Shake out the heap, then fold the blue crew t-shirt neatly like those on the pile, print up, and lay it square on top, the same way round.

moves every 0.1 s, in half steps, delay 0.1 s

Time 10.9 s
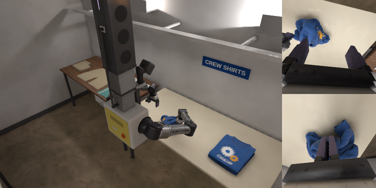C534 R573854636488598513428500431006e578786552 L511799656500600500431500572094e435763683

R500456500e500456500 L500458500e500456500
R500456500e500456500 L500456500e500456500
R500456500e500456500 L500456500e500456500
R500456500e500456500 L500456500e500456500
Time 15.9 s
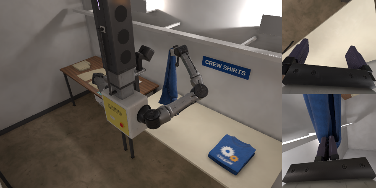C534 R554662646476540589404501474005e589699549 L462797675500600500506500600094e383731674

R497444497510506503500 L489506499500510500500
R499470498
hold
L498500501
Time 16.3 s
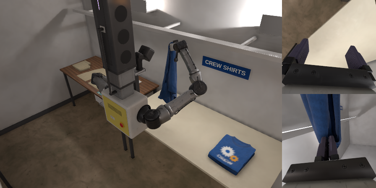C534 R554652646479535591403500477005e586693550 L460798675500600500512500599094e381730673

R500500500
hold
hold
hold
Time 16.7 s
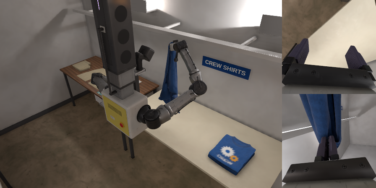C534 R554652646478535591403500477005e586693550 L460798675500600500512500599094e381730673

hold
hold
hold
hold
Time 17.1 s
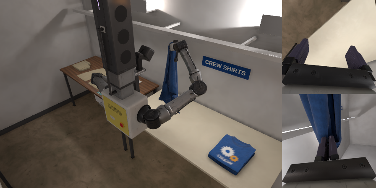C534 R554652646478535591403500477005e586693550 L460798675500600500511500599094e381730673

hold
hold
hold
hold
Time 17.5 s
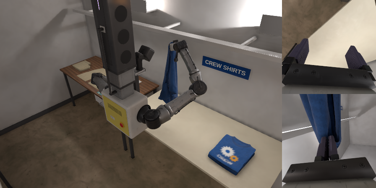C534 R554652646478535591403500477005e586693550 L460798675500600500511500599094e381730673

hold
hold
hold
hold
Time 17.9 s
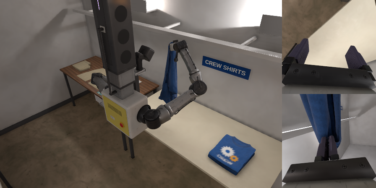C534 R554652646478535591403500477005e586693550 L460798675500600500511500599094e381730673

hold
hold
hold
hold
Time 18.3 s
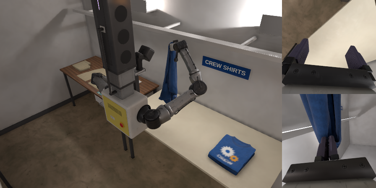C534 R554652646478535591403500477005e586693550 L460798675500600500511500599094e381730673

hold
hold
hold
hold
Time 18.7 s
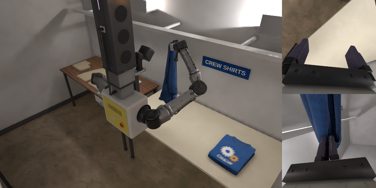C534 R554652646478535591403500477005e586693550 L460798675500600500511500599094e381730673

hold
hold
hold
hold
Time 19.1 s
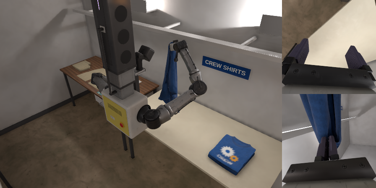C534 R554652646478535591403500477005e586693550 L460798675500600500511500599094e381730673

hold
hold
hold
hold
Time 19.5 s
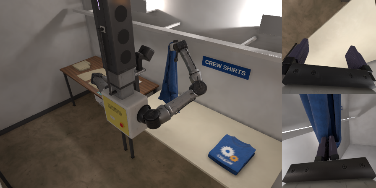C534 R554652646478535591403500477005e586693550 L460798675500600500511500599094e381730673

hold
hold
hold
hold
hold
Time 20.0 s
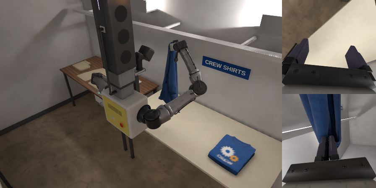C534 R554652646478535591403500477005e586693550 L460798675500600500511500599094e381730673

hold
hold
hold
hold
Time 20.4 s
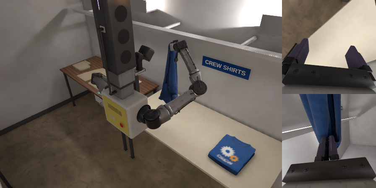C534 R554652646478535591403500477005e586693550 L460798675500600500511500599094e381730673

hold
hold
hold
hold
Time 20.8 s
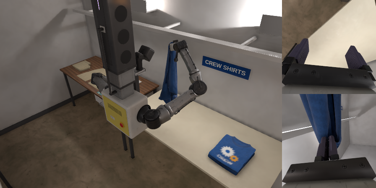C534 R554652646478535591403500477005e586693550 L460798675500600500511500599094e381730673

hold
R501606502
R501694502e546632463
R499664498501500502500e536608462
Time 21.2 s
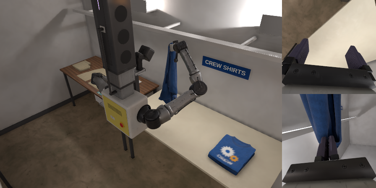C534 R554658646479535591403501477005e588697549 L460798675501600500511500599094e381730673

R497542499
R500412513500500500500
R498320526
R494294525
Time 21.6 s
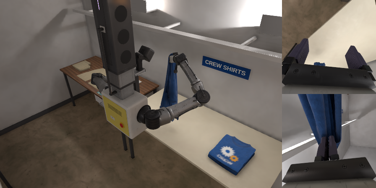C534 R554672647478534591403500477005e591707547 L460798675500600500511500599094e381731673

R494370515
R499472498 L500500500
R507586478e545560464
R509662459e571616435
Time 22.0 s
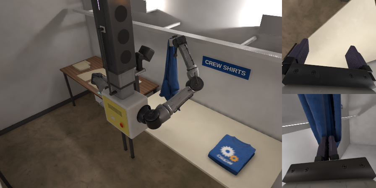C534 R553645650478535591403500477005e582688554 L460798675500600500511500599094e381731673

R508696451e567638424
R504642463e540600444
R502556487e513534476
R497442516
